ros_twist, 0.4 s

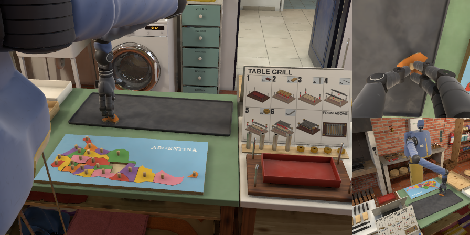R 821 -160 841, -5 1 -100, -100 5 5, 2, tips 0 -13 177, 15 14 179, -15 9 177. Base. Camera -636 -547 1670, 86 5 -50, 5 -100 -2

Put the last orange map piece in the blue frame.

twist: {linear: {x: -0.029, y: -0.008, z: 0.068}, angular: {x: 0.00, y: 0.00, z: -0.06}}
gripper: {position: 0.000}
thumb: {thumb_x: 0.000, thumb_y: 0.000, thumb_z: 0.000}
index: {index_x: 0.000, index_y: 0.000, index_z: 0.000}
middle: {middle_x: 0.000, middle_y: 0.000, middle_z: 0.000}
cmd_vel: {linear: {x: 0.000, y: 0.000}, angular: {z: 0.000}}
